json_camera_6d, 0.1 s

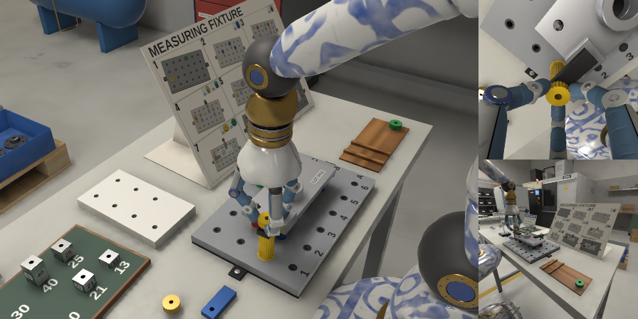R 43 89 702, 1 80 59, 94 19 -28, 22, tips 0 -18 146, 12 15 146, -18 10 146. Base. Camera 593, -1 -80 -60
{"arm": {"position": [0.043, 0.089, 0.702], "rotation": [0.335, -0.562, 0.756, 0.942, 0.190, -0.276], "gripper": 0.022, "thumb": [0.000, -0.018, 0.146], "index": [0.012, 0.015, 0.146], "middle": [-0.018, 0.010, 0.146]}, "base": [0.000, 0.000, 0.000]}

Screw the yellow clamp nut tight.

{"arm": {"position": [0.043, 0.090, 0.701], "rotation": [0.417, -0.543, 0.729, 0.909, 0.239, -0.341], "gripper": 0.007, "thumb": [0.000, 0.000, 0.137], "index": [-0.012, -0.002, 0.130], "middle": [0.010, -0.004, 0.128]}, "base": [0.000, 0.000, 0.000]}
